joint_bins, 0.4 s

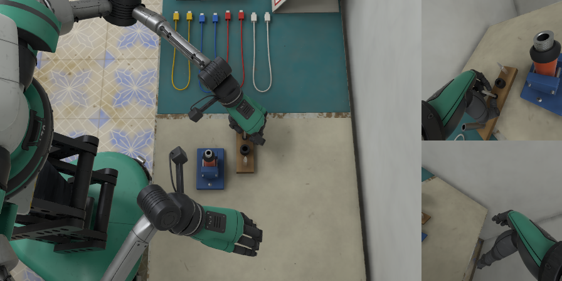R joints 90 50 -58 108 -117 94 -131, 541 -181 276, 0 0 -100, 100 0 0, 96, tips 15 -12 123, 21 106 124, 4 106 125, -13 107 122, -28 104 102. L joints 53 42 -52 98 52 -63 13, 564 125 24, 0 0 -100, -85 53 0, 11, tips 17 -28 106, 17 -66 108, 6 -43 74, -10 -40 66, -21 -39 60. Torso joints 239. Camera 578 -421 1347, -7 37 -93, 99 10 -4

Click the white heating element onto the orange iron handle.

128 128 128 128 128 128 128 255 128 128 128 128 128 128 128 128 128 128 128 128 128 128 128 128 128 128 128 128 128 128 16 128 125 128 128 132 128 128 128 128 128 128 128 128 128 128 128
